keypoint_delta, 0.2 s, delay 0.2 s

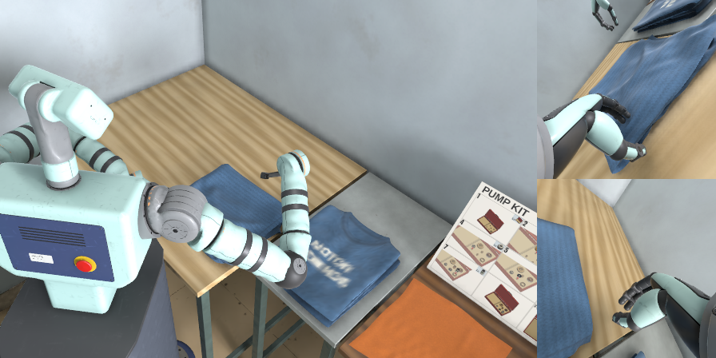R 110 1052 1071, 0 100 4, 14 -4 99, 14, tips 12 26 105, 17 53 105, 3 52 105. L -238 1135 1001, 0 100 1, -78 1 -62, 48, tips 12 -9 104, 18 -70 105, 3 -70 105. Base. Camera 1174, 3 69 72, 100 -5 0

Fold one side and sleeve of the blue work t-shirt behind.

R500500500499500496500500505t501500500i500500500m500500500 L499517499497499497503499503t500500500i500500500m500500500 B500500500
